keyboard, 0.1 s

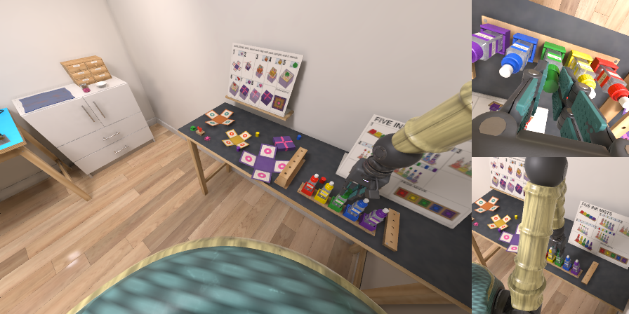R 411 494 302, 9 99 12, -78 0 63, 18. Camera 623, 0 73 69, 100 0 0

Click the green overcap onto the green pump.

> r7 x18
